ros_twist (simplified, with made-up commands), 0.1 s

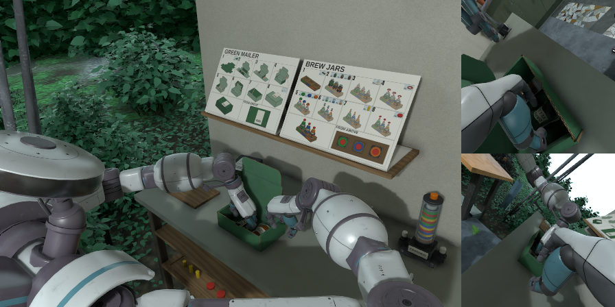R 717 -156 142, 21 12 -97, 5 99 13, 25, tips 21 27 153, 22 89 155, 9 55 93. L 792 69 24, 26 26 -93, 10 95 29, 35, tips 19 -17 146, 23 -90 146, 9 -54 93. Camera -79 -652 918, 67 58 -46, 63 -77 -7

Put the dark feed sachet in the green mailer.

right_twist: {linear: {x: 0.000, y: -0.001, z: 0.000}, angular: {x: 0.00, y: 0.00, z: 0.00}}
right_gripper: {position: 0.026}
right_thumb: {thumb_x: 0.000, thumb_y: 0.000, thumb_z: 0.000}
right_index: {index_x: 0.000, index_y: 0.000, index_z: 0.000}
right_middle: {middle_x: 0.000, middle_y: 0.000, middle_z: 0.000}
left_twist: {linear: {x: -0.003, y: -0.002, z: 0.010}, angular: {x: 0.00, y: 0.00, z: 0.00}}
left_gripper: {position: 0.046}
left_thumb: {thumb_x: 0.000, thumb_y: 0.000, thumb_z: 0.000}
left_index: {index_x: -0.005, index_y: -0.022, index_z: -0.003}
left_middle: {middle_x: 0.000, middle_y: 0.000, middle_z: 0.000}
